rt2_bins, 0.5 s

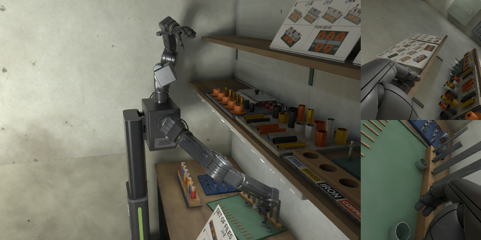R 477 -415 865, 13 -3 -99, 17 98 0, 45, tips 12 11 105, 20 68 106, 5 69 105, -8 34 56, -18 33 50. L 181 -84 1701, 30 -53 -80, -18 79 -59, 81, tips 13 10 103, 18 -89 104, 3 -90 105, -11 -90 102, -24 -88 86. Base. Camera -227 -1563 1816, 23 92 -32, 97 -25 -2

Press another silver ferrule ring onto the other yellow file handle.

0 130 128 113 128 128 128 140 128 131 128 128 123 128 128 124 128 128 128 128 128 128 128 128 128 128 128 128 128 0 128 128 128 128 128 128 128 128 128 128 128 128 128 128 128 128 128 128
